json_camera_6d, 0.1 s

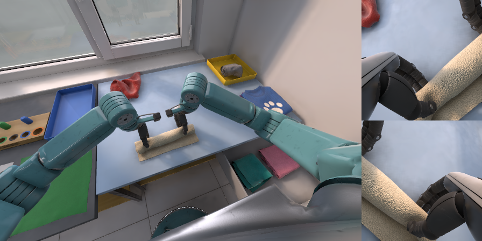R 8 35 549, 12 85 52, -38 -44 81, 26, tips 15 26 124, 21 67 125, 4 67 125. L -135 81 516, 18 83 53, 29 47 -84, 28, tips 15 -25 124, 21 -68 125, 4 -68 125. Base. Head -20 54. Camera 1204, 0 -58 -81
{"right": {"position": [0.008, 0.035, 0.549], "rotation": [-0.918, 0.292, -0.269, -0.379, -0.441, 0.814], "gripper": 0.026, "thumb": [0.015, 0.026, 0.124], "index": [0.021, 0.067, 0.125], "middle": [0.004, 0.067, 0.125]}, "left": {"position": [-0.135, 0.081, 0.516], "rotation": [0.941, -0.299, 0.157, 0.287, 0.467, -0.836], "gripper": 0.028, "thumb": [0.015, -0.025, 0.124], "index": [0.021, -0.068, 0.125], "middle": [0.004, -0.068, 0.125]}, "base": [0.000, 0.000, 0.000], "head": [-0.351, 0.951]}

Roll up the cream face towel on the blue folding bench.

{"right": {"position": [0.008, 0.036, 0.550], "rotation": [-0.918, 0.291, -0.270, -0.379, -0.441, 0.813], "gripper": 0.015, "thumb": [0.016, 0.033, 0.123], "index": [0.021, 0.063, 0.125], "middle": [0.004, 0.064, 0.125]}, "left": {"position": [-0.135, 0.083, 0.518], "rotation": [0.941, -0.299, 0.157, 0.288, 0.467, -0.836], "gripper": 0.016, "thumb": [0.016, -0.033, 0.123], "index": [0.021, -0.063, 0.124], "middle": [0.004, -0.065, 0.124]}, "base": [0.000, 0.000, 0.000], "head": [-0.350, 0.951]}
